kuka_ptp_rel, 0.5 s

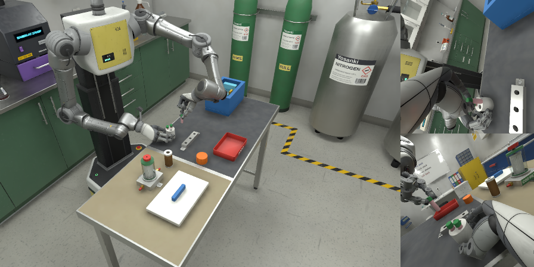R joints -12 7 -19 104 -155 23 -129, 499 5 29, 38 82 -42, 91 -42 0, 41, tips 14 20 134, 26 77 136, 6 77 136, -11 47 60. L joints 75 30 -88 57 -55 101 3, 552 55 149, -21 -44 -87, 90 -44 0, 2, tips 16 -37 134, 17 -62 136, 7 -49 68, -11 -47 60. Torso joints 753. Base. Camera 1391 -816 937, -51 62 -60, 77 64 0

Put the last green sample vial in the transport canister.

R: PTP_REL {A1 -0.04, A2 -0.06, A3 0.05, A4 0.16, A5 -0.03, A6 0.16, A7 -0.03}
R: GRIP(26.0)
L: PTP_REL {A1 11.76, A2 -11.38, A3 -16.76, A4 -2.88, A5 -2.82, A6 4.67, A7 -27.95}
L: GRIP(0.0)
SET_torso({t1 -0.8})
